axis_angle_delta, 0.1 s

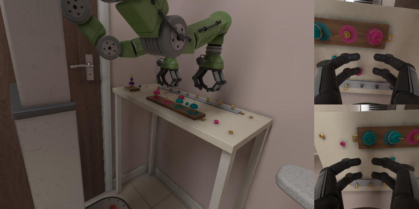R 444 -159 104, 0 0 -100, 1 100 0, 21, tips 19 -18 130, 18 18 131, -18 18 131, -18 -18 131. L 441 72 72, -1 0 -100, -6 100 0, 28, tips 18 22 131, 18 -21 130, -18 -22 130, -18 22 131. Base. Camera -159 -523 257, 63 70 -32, 76 -65 7

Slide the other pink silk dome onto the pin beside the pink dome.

right position: 0.0 0.0 0.0; gripper: 2.1; thumb: 0.0 0.0 0.1; index: 0.0 0.0 0.0; middle: 0.0 0.0 0.0; ring: 0.0 0.0 0.0
left position: 4.2 -1.3 -2.2; rotation: -0.01 -0.30 -0.95 1.6; gripper: 2.7; thumb: 0.0 0.0 0.0; index: 0.0 0.0 0.0; middle: 0.0 0.0 0.0; ring: 0.0 0.0 0.0
base: 0.0 0.0 0.0
